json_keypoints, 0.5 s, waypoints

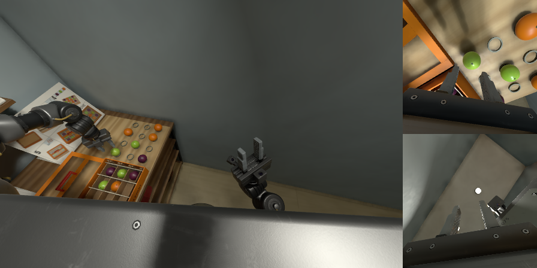R 287 -109 481, 18 30 94, -56 82 -15, 40. L 454 551 108, -1 -1 -100, 58 -82 0, 45. Base. Camera 122 4 781, 56 3 -83, 5 -100 0
{"right": {"points": [265.0, -144.7, 368.7, 303.3, -133.8, 485.9, 269.7, -84.6, 476.8]}, "left": {"points": [454.8, 551.6, 228.1, 472.3, 524.3, 108.1, 434.7, 577.5, 108.2]}, "base": [0.0, 0.0, 0.000]}

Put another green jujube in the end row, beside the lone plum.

{"right": {"points": [264.3, -144.5, 369.0, 302.4, -133.6, 486.2, 268.8, -84.5, 477.1]}, "left": {"points": [460.1, 552.0, 223.6, 478.1, 525.3, 103.5, 440.5, 578.4, 103.7]}, "base": [-0.2, 0.0, 0.000]}
